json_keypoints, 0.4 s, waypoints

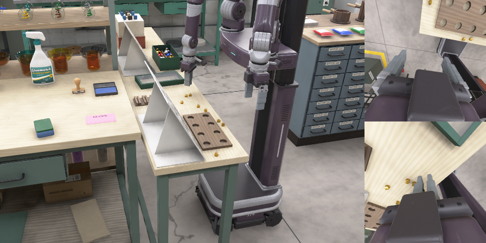R 318 -93 50, 0 -1 -100, -63 -77 0, 13. L 239 500 225, 0 0 -100, 0 -100 0, 94. Base. Camera 847 1645 841, -24 -84 -49, -96 26 2
{"right": {"points": [318.0, -92.0, 170.5, 328.8, -80.2, 50.4, 308.0, -105.6, 50.5]}, "left": {"points": [239.2, 499.9, 345.3, 239.0, 442.7, 225.5, 239.0, 556.7, 225.2]}, "base": [0.0, 0.0, 0.000]}

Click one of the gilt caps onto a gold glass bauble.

{"right": {"points": [318.7, -74.9, 170.7, 333.2, -68.4, 50.6, 303.6, -82.6, 50.8]}, "left": {"points": [239.2, 499.8, 345.3, 239.0, 442.6, 225.5, 239.0, 556.6, 225.2]}}
